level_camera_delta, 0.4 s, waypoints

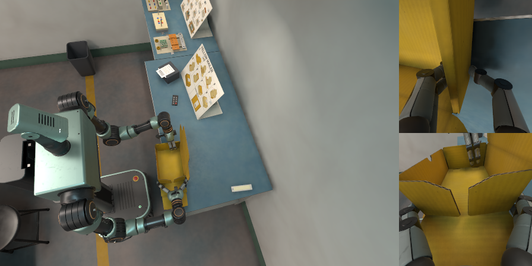R -51 1325 296, -20 41 89, 98 5 20, 126, tips 0 -88 137, 12 86 140, -12 87 139. L -56 1342 516, 22 92 -33, -13 36 92, 8, tips 0 12 145, 12 -13 144, -12 -13 144. Base. Camera 2167, 7 91 42, 100 -8 0

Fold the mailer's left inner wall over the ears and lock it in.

R500500500500500500500t500501501i500498501m500499500 L499493503474505495492t500477488i500511496m500514495 B500500500
